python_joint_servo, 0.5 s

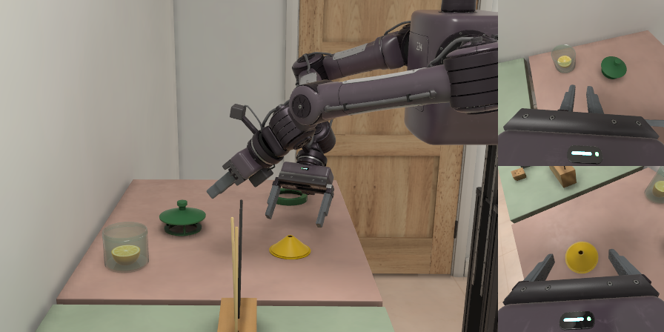R joints 72 28 -99 114 -30 -29 -93, 407 125 920, 30 64 -70, 91 -42 0, 106. L joints 110 73 -122 119 -30 -15 -78, 566 227 1017, 67 -31 -67, -42 -91 0, 22. Torso joints 754. Base. Camera 495 1379 1406, 1 -96 -28, -100 -1 0
right.servo_j([1.254, 0.490, -1.730, 1.986, -0.527, -0.509, -1.625])
right.gripper.move(0.106)
left.servo_j([1.916, 1.278, -2.124, 2.073, -0.516, -0.258, -1.359])
left.gripper.move(0.022)
torso.move(0.754)
base.move(0.000, 0.000, 0.000)

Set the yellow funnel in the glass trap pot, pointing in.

right.servo_j([1.226, 0.452, -1.750, 1.928, -0.485, -0.509, -1.664])
left.servo_j([1.916, 1.277, -2.124, 2.072, -0.516, -0.257, -1.360])
